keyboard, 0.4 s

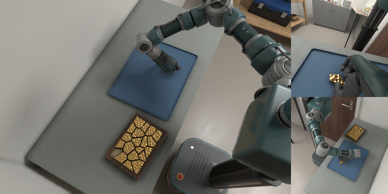R 131 879 583, 24 93 28, 77 0 -63, 19, tips 17 23 106, 17 71 108, 7 43 74, -10 40 66, -22 39 60. Base. Camera 1759, 0 91 42, 100 0 0

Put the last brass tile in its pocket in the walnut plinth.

> a2 f13 s1 x6 thumb 1 5 0 index 1 -5 0
